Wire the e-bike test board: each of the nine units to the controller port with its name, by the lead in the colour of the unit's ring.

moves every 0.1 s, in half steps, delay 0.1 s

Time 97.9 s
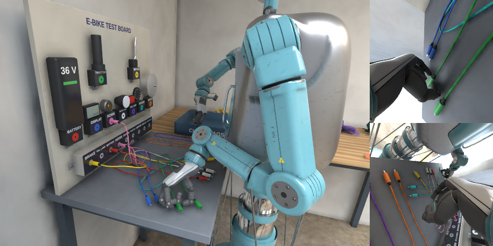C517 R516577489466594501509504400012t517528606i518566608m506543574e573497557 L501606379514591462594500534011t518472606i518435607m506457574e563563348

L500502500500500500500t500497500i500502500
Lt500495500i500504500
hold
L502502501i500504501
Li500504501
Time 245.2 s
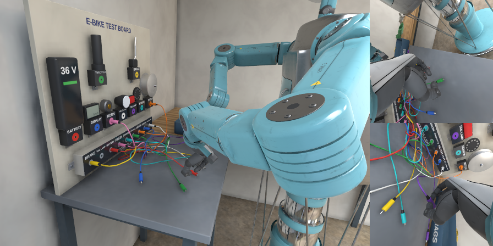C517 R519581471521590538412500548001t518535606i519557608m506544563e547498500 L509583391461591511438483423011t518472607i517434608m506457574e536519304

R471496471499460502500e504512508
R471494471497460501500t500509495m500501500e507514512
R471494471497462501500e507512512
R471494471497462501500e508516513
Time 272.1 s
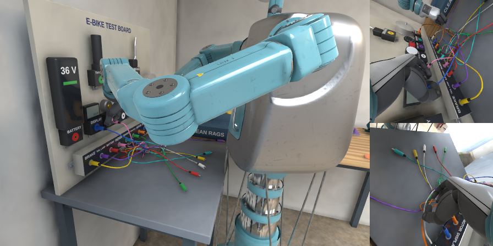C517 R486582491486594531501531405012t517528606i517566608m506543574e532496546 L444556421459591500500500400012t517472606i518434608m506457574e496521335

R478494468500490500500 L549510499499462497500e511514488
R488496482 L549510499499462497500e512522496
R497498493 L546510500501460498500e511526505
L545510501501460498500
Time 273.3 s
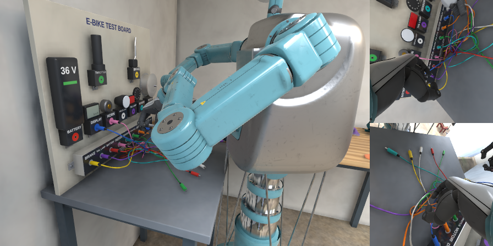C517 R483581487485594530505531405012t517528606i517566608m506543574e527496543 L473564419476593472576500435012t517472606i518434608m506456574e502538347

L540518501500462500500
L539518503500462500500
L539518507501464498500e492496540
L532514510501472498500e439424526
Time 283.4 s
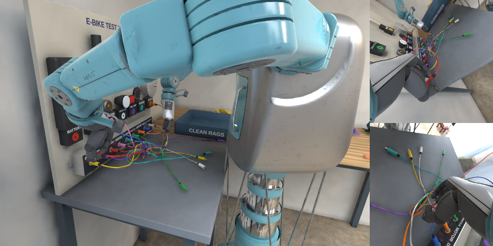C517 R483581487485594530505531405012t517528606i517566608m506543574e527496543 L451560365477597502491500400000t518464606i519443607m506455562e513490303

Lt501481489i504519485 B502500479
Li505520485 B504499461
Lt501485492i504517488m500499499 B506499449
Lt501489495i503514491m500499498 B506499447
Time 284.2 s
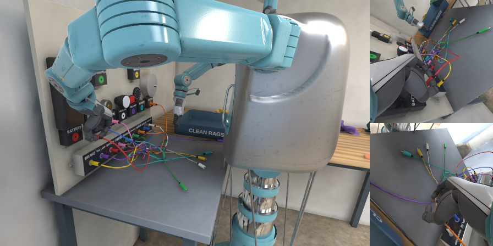C517 R496581507491594532485531406012t517528606i517566608m506543574e551496553 L439559395478597506471499404001t517465606i519443607m506454561e486490320

hold
hold
hold
L499500502
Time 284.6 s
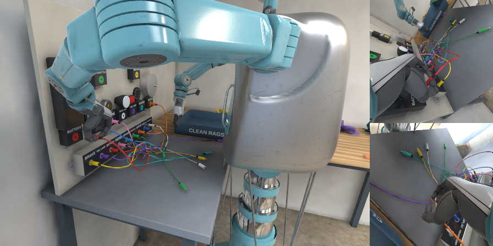C517 R496581506491594532486531406012t517528606i517566608m506543574e550496552 L440559394478597506471500404001t517465606i519443607m506454562e487490320

hold
hold
hold
R501516503 L492498502504500512500
R501528506 L482500505508500524500
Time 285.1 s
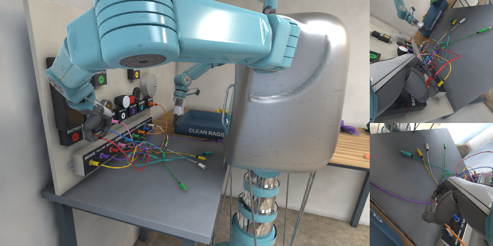C517 R496584506491594532486531406012t517528606i517566608m506543574e550496552 L438559394472596508471500404001t517465606i519443607m506454562e487490319

R501522506 L469508510504500515500
R501508503 L457516517499500497500
L462520517496500485500
L475516512495500482500t501490496i502511493m500501501
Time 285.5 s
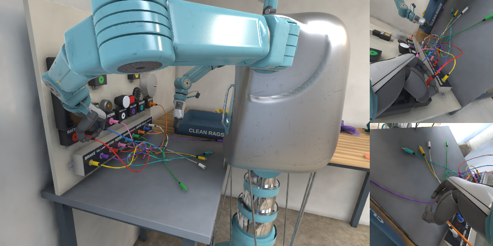C517 R496585507491594532486531406012t517528606i517566608m506543574e550498552 L431563397475597507471500404001t517465606i519443607m506454562e483493325

L488506507496500488500
Lt501491496i502510493
hold
Lt501491497
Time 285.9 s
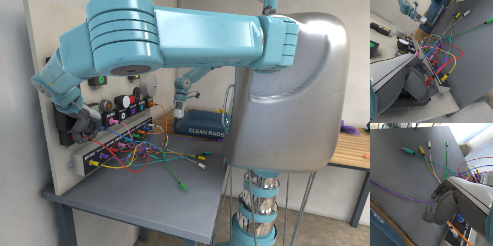C517 R496585507491594532486531406012t517528606i517566608m506543574e550498552 L430563398479597506471500404001t517465606i519443607m506455563e481494328

L498502499
L494502501500504500500
L492504504500508500500
L489502505
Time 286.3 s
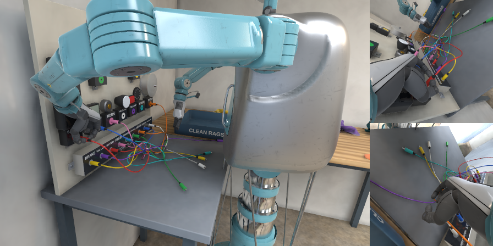C517 R496585507491594533486531406012t517528606i517566608m506543574e550498552 L429564398479597507468500405001t517465606i519443607m506455563e480494330

L491500503
L492500502
L493500503
L493498503
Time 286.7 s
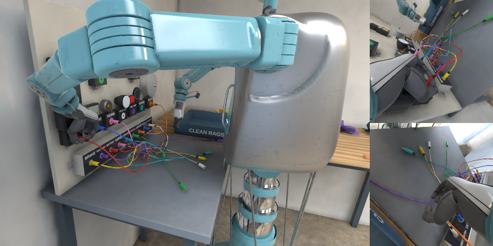C517 R496585507491594533486531406012t517528606i517566608m506543574e550498552 L427564398479597507468500405001t517465606i519443607m506455563e479495331

L490496500
L490494500t502488495i503512492
L490494500t501486493i503514490
Lt502484491i504516488
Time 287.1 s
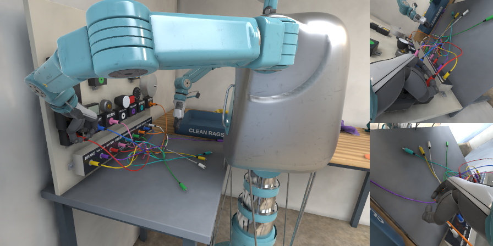C517 R496585507491594533486531406012t517528606i517566608m506543574e550498552 L427563399479598507467500405001t518465606i519443607m506455563e479495332

Lt502482490i504518486
Lt502480489i504520485
Lt503480488i505521483
L493498500t502480488
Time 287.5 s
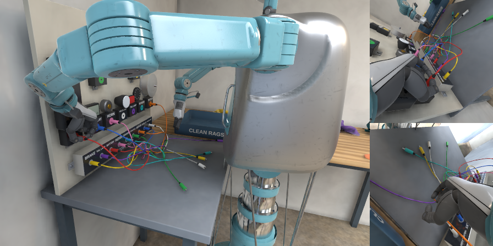C517 R496585507491594533486531406012t517528606i517566608m506543574e550498552 L427563399479598507467500405000t518464605i519443607m506455563e479495332

L492498502
hold
L486498503
L483498503e495492511
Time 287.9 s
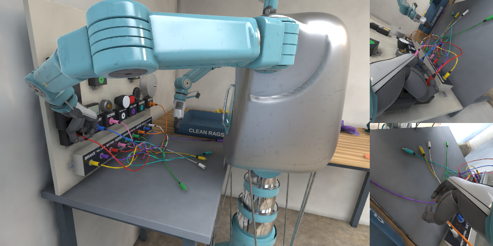C517 R496585507491594533486531406012t517528606i517566608m506543574e550498552 L426563399479598507467500405000t518464605i519443607m506455563e479495333

L478496504
L473492504
L474494502
Lt501479487i504520486
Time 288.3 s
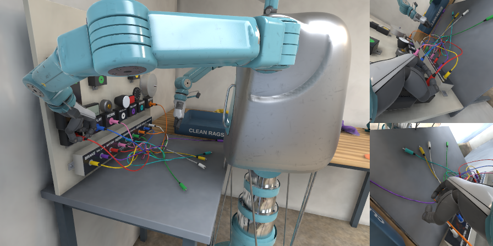C517 R496585507491594533485531406012t517528606i517566608m506543574e550498552 L425563399479597507467500406000t519464605i519443607m506455563e478495334

hold
hold
hold
L493498500
L500500500
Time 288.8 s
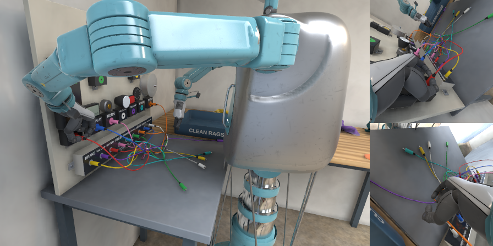C517 R496585507491594533485531406012t517528606i517566608m506543574e550498552 L425563399478597508467500405000t519463605i519442607m506455563e478494334

L503502499
L504502498
hold
L500500500t502485491i503515490
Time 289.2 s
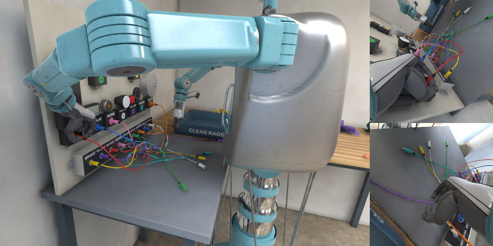C517 R496585507491594532485531406012t517528606i517566608m506543574e550498552 L425563399478597507468500405000t518463605i519442608m506455563e478494333

Lt501495497i501506497
Lt500501500i501500500
Lt500501500i500499500
Lt500502500i500498500
Lt500502500
Lt500506501i499494499m500500502
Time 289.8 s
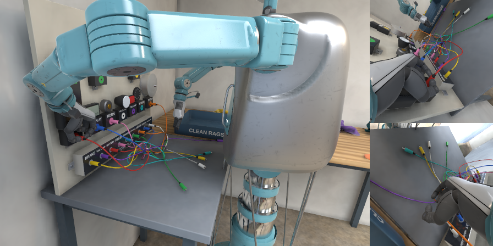C517 R496585507491594532486531406012t517528606i517566608m506543574e550498552 L425563399479597507468500405003t518466605i519440608m506455563e478494333

Lt500507501i499493500m500501506
Lt500505501i499495500m500502507
Lm500501507
R501500498499502502500 L500498500m500500505
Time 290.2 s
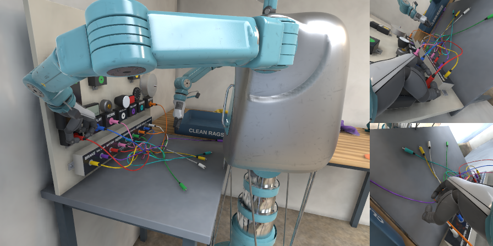C517 R496585507491594532486531406012t517528606i517566608m506543574e550498552 L425563399479597507468500405012t517472606i518434608m506457569e478494333

R502498494498516503500 L509484497m500499504
R504496491498530503500 L523470491
R506494487497536505500 L540470481496502499500
R507496486497538505500 L553484471490504500500m500500501
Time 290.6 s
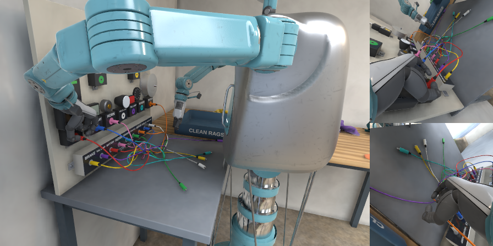C517 R496585505494594532471529409012t517528606i517566608m506543574e552498553 L428559398478597507468499405012t518472606i518434608m506456574e481491329

R507496486497538505500 L567510458484504502500e533478452
R507496486497538505500 L575532450480506501500
R507498486497538505500 L579542445477506501500
R509498487497538505500 L579544445477506501500
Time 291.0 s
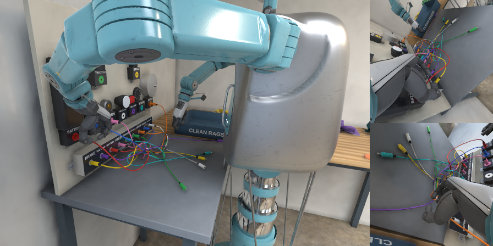C517 R498584502499595531446526420012t517528606i517566608m506543574e555500554 L443562388477597495464487407012t518472606i518434608m506456574e488488318

R510498485498538506500 L574542448477506501500
R510498485498538506500 L569538452480506501500
R510500485498538506500 L555530462484504502500
R513500485499538504500 L540522474488502499500
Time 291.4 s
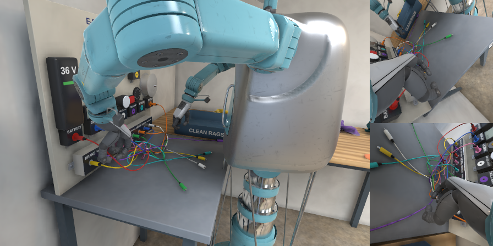C517 R500584499504596529425522437012t517528606i517566608m506543574e557505554 L458571377475595482461473412012t518472606i518434608m506456574e495490311

R513500485501538506500e492518494 L519512486493502500500
R513502485501538506500e488518492 L506504495
R513502485501538506500
R514502483501536506500
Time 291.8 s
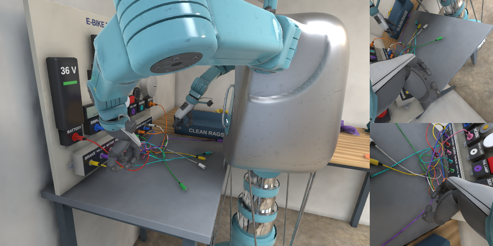C517 R503584496508596528410519461012t517528606i517566608m506543574e555509552 L462573374474594478460469414012t518472606i518434608m506456574e496490310

R516504484501536506500
R516504484501538506500
R516504484504538505500
R517504482504538505500
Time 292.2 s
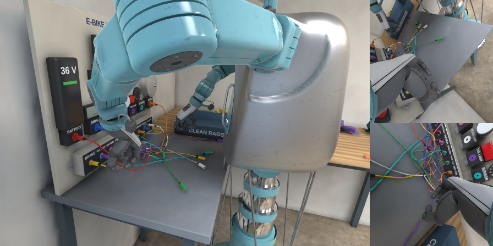C517 R507585493511596526402515487012t517528606i517566608m506543574e552516549 L462573374474594478460469414012t518472606i518434608m506456574e496490311

R517504482504538505500e470532473
R517506482504536505500e470534470
R520506482504536505500e472538466
R520506482505538503500
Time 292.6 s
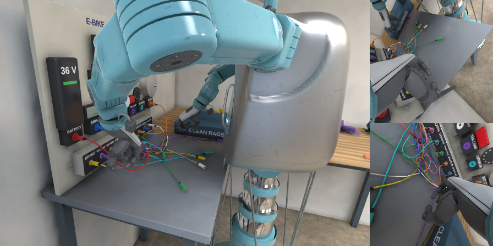C517 R511586489515596525402511515012t517528606i517566607m506543574e546524542 L462573374474594478460469414012t518472606i518434608m506456574e496490311

R520506482505538503500
R520508482505536503500
R522510479503536502500e459516458
R522510479504536501500e416466453
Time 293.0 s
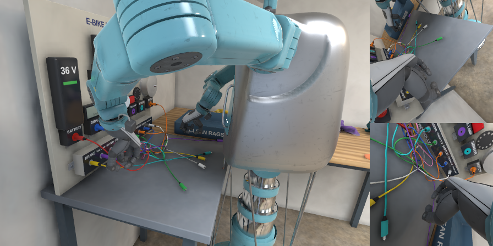C517 R515587485519596523409508542012t517528606i517566608m506543574e540531534 L462573374474594478460469414012t518472606i518434608m506456574e496490310

R520508482506538502500e400442444
R520508485506538502500e415450440
R523510484506538502500e437470440
R524510482507538500500e455484445
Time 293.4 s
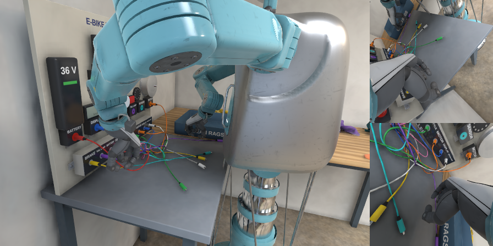C517 R520589481523595521424504565012t517528606i517566608m506543574e522521522 L462573374474594478460469414012t518472606i518434608m506456574e496490311

R523510480506538499500e469496450
R523510480504538501500e479502457
R521510483504534501500e486508467
R517508485503526499500e492508476
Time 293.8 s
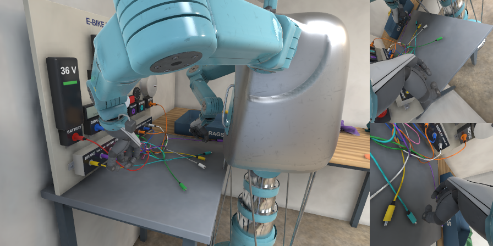C517 R525591476528594518445501583012t517528606i517566608m506543574e517522513 L462573374474594478460469414012t518472606i518434608m506456574e496490311

R508506491501514498500
R502502497
hold
hold
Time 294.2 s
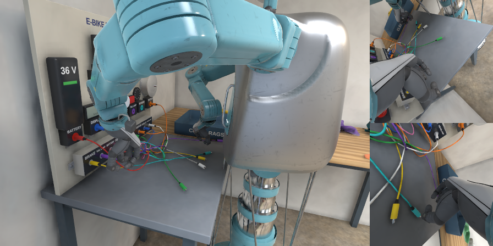C517 R527592475530594516452500588012t517528606i517566608m506543574e517522511 L462573374474594478460469414012t518472606i518434608m506456574e496490311

B496500500
B487500499
L503500499 B479499498
B479499498
